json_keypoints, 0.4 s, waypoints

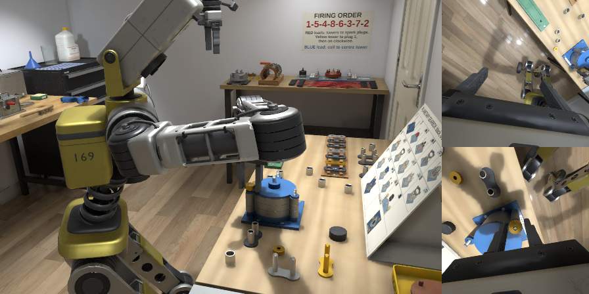R 331 -101 920, 0 0 -100, -77 64 0, 36. L 339 340 1229, 0 0 -100, 0 -100 0, 110. Base. Camera 54 -972 1366, 21 91 -35, 97 -24 -3
{"right": {"points": [331.3, -101.4, 1039.7, 352.6, -118.9, 919.6, 309.5, -82.9, 919.8]}, "left": {"points": [338.5, 340.2, 1349.4, 338.7, 275.2, 1229.4, 338.5, 405.2, 1229.4]}, "base": [0.0, 0.0, 0.000]}

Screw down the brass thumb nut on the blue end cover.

{"right": {"points": [331.3, -101.3, 1039.7, 338.7, -107.4, 919.6, 323.3, -94.3, 919.7]}, "left": {"points": [338.4, 340.1, 1349.4, 338.7, 275.1, 1229.4, 338.5, 405.1, 1229.4]}, "base": [-0.2, 0.0, 0.000]}
